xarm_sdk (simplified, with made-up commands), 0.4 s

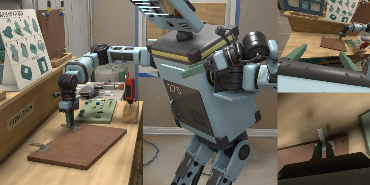R 497 -355 42, -1 0 -100, -76 -65 0, 13. L 330 331 397, 61 -69 -39, -75 -66 -1, 110. Base. Camera 1011 1200 600, -48 -84 -24, -87 50 0
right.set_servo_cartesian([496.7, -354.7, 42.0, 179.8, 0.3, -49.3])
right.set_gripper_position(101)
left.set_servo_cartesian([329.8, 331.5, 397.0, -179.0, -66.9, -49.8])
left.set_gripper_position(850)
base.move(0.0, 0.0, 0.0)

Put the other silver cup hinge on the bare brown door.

right.set_servo_cartesian([496.7, -354.7, 36.0, 179.8, 0.3, -49.3])
right.set_gripper_position(0)
base.move(-0.2, 0.0, 0.0)
